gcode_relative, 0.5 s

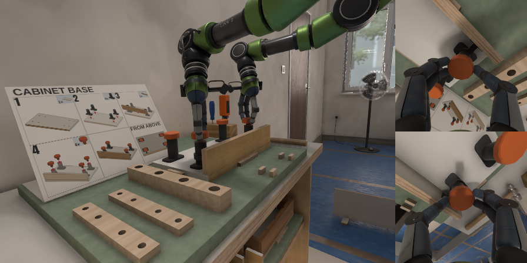R 667 -139 965, 11 -10 -99, 76 -63 15, 41, tips 0 -29 144, 12 29 146, -12 29 147. L 668 152 964, 8 -12 -99, -58 80 -15, 42, tips 0 30 145, 12 -29 146, -12 -29 146. Base. Camera 287 613 1077, 63 -75 -18, -77 -63 -6

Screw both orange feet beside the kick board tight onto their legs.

T1 G91 G1 X1.5 Y0.3 Z-0.4 A-0.2 B0.0 C-57.0 S26.3
T2 G91 G1 X1.5 Y-0.8 Z-0.3 A0.0 B0.0 C-57.1 S27.1
